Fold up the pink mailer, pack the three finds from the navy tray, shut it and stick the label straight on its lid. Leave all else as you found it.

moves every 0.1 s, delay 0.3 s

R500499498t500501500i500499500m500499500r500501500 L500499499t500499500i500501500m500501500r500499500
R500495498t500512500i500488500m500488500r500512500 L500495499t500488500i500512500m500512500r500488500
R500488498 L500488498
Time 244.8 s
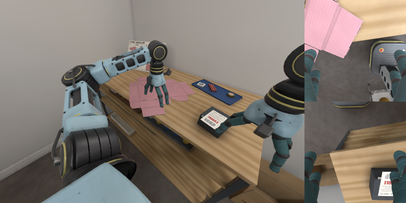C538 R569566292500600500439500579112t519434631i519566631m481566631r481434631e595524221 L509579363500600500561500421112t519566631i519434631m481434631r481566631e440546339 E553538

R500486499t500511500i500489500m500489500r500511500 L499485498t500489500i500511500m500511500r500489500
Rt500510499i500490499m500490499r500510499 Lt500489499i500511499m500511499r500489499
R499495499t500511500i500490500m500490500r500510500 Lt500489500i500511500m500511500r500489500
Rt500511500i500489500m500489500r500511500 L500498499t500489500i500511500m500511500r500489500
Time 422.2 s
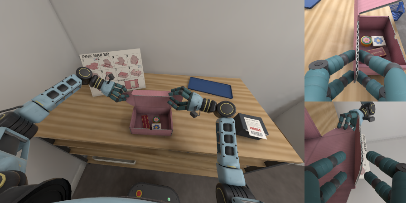C548 R533588340410514540502407537032t519478631i519526631m481523631r481477631e576615250 L468606357581558495494499400000t519507630i519495630m481493629r481506629e398573287 E508548

R533516523447507495500
R527521520447508494500
R522523513447509493500
R518523508450509493500e513467529
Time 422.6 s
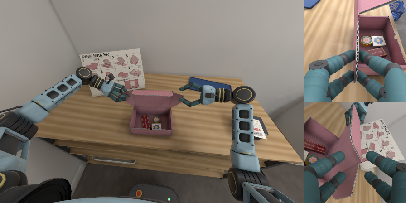C548 R544590345412536531502437578030t519477631i519524631m481523631r481477631e586606263 L468606357581558495494499400000t519507630i519495630m481493629r481506629e398573287 E508548

R512517503464508494500e511476519
Re508485510
hold
hold
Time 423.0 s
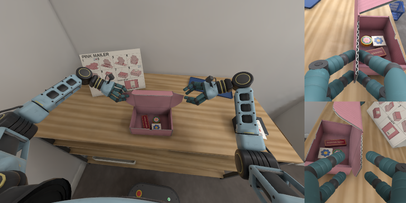C548 R551598349417554511507490599030t519477631i519523631m481523631r481477631e591596273 L468606357581558495494499400000t519507630i519495630m481493629r481506629e398573287 E508548

R501499499500500500500
hold
hold
hold
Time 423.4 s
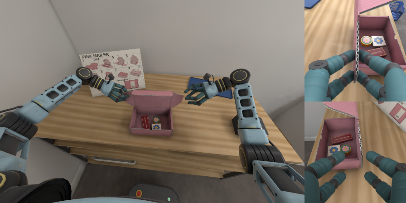C548 R552599349419558508511501599030t519477631i519523631m481523631r481477631e592595273 L468607357581558495494499400000t519507630i519495630m481493629r481506629e398573287 E508548

R493504501501498500500t500504500i500496500m500496500r500504500
R487509503502497500500
R481513506503495500500t500504500r500504500
R480514507503495500500t500504500i500496500m500496500r500504500
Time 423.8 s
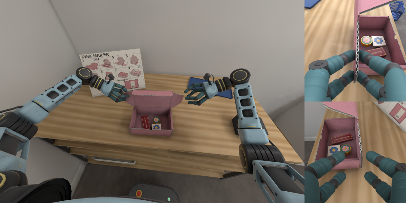C548 R552600350419557508510501599029t519478631i519523631m481522631r481477631e592594274 L468607357581558495494498400000t519507630i519495630m481493629r481506629e398573287 E508548

R479514507503495500500t500504500m500496500r500504500
R481513506503495500500t500504500i500496500r500504500
R486509504t500504500i500496500m500496500r500504500
Rt500504500m500496500r500504500
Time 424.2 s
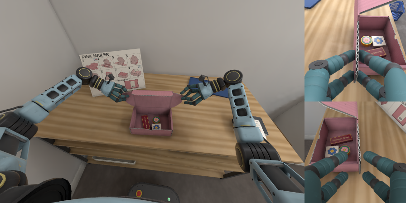C548 R546604352418557505504498600019t519483631i519518631m481518631r481482631e588594276 L468607357581558495494498400000t519507630i519495630m481493629r481506629e398573287 E508548

Rt500504500i500496500r500504500
R500500498500502500500t500504500m500496500r500504500 L501499497501498500500
R500500493500513500500t500504500i500496500m500496500r500504500 L501499493503487500500
R499500487500526501500t500504500r500504500 L501500487504474500500
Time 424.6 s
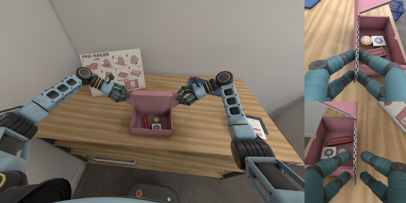C548 R542606353418557503501497600011t519487631i519515630m481514631r481486631e586594277 L468607357581558495494498400000t519507630i519495630m481493629r481506629e398573287 E508548

R497500481500536501500t500504500i500496500m500496500r500504500 L502499481504464500500
R495499479501541502500t500504500m500501500r500498500 L503499478503460499500
R493499481501540502500t500499500i500496500 L506499480502461499500
R492499484501538502500t500505498i500493497m500490496r500507497 L508500482501463498500
